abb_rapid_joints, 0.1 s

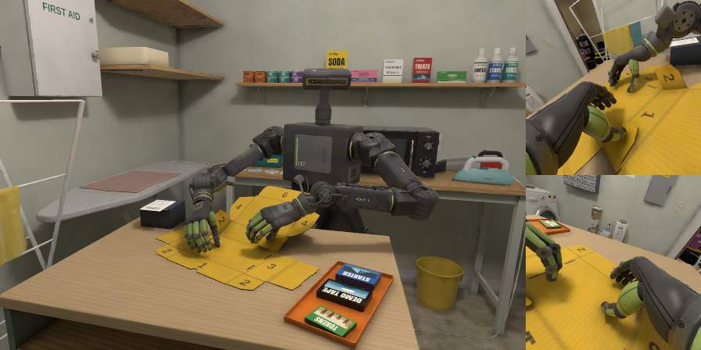R joints 57 23 -52 76 60 -46 23, 640 -27 26, 8 48 -88, 91 31 26, 51, tips 15 14 124, 21 80 126, 4 80 125, -13 81 121, -28 83 109. L joints 58 46 -64 104 63 -38 35, 541 71 48, 9 -49 -87, -87 39 -31, 52, tips 16 -13 125, 21 -80 125, 4 -80 125, -12 -81 122, -27 -83 109. Torso joints 367. Base. Camera 1331 649 445, -79 -57 -21, -59 81 1
T_ROB_R: MoveAbsJ [57.2,23.4,-52.0,75.7,59.9,-45.6,22.8], vmax, fine, tool0;
T_ROB_R: g_MoveTo 51.2;
T_ROB_R: Set_thumb [15.1,13.7,124.3];
T_ROB_R: Set_index [20.8,79.7,125.5];
T_ROB_R: Set_middle [4.1,80.2,125.1];
T_ROB_R: Set_ring [-12.5,81.1,121.4];
T_ROB_R: Set_little [-27.7,82.9,109.2];
T_ROB_L: MoveAbsJ [58.4,46.1,-63.8,103.7,62.8,-37.6,34.6], vmax, fine, tool0;
T_ROB_L: g_MoveTo 52.3;
T_ROB_L: Set_thumb [15.7,-12.7,125.0];
T_ROB_L: Set_index [20.8,-80.1,125.4];
T_ROB_L: Set_middle [4.1,-80.0,124.9];
T_ROB_L: Set_ring [-12.5,-81.2,121.7];
T_ROB_L: Set_little [-27.3,-82.7,109.0];
Set_torso [366.7];
Set_base [0.0,0.0,0.0];

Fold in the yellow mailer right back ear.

T_ROB_R: MoveAbsJ [57.2,23.7,-51.9,76.5,59.6,-46.1,23.4], vmax, fine, tool0;
T_ROB_R: g_MoveTo 81.3;
T_ROB_R: Set_thumb [10.1,-11.3,122.3];
T_ROB_R: Set_index [20.8,95.7,125.5];
T_ROB_R: Set_middle [4.1,96.2,125.1];
T_ROB_R: Set_ring [-12.5,96.1,121.4];
T_ROB_R: Set_little [-27.7,93.9,107.2];
T_ROB_L: MoveAbsJ [58.5,46.7,-64.9,104.9,62.9,-35.1,28.0], vmax, fine, tool0;
T_ROB_L: g_MoveTo 52.8;
T_ROB_L: Set_thumb [14.9,-11.7,125.1];
T_ROB_L: Set_index [20.8,-80.0,125.0];
T_ROB_L: Set_middle [4.1,-79.9,124.6];
T_ROB_L: Set_ring [-12.5,-81.0,121.7];
Set_base [0.1,0.0,0.0];
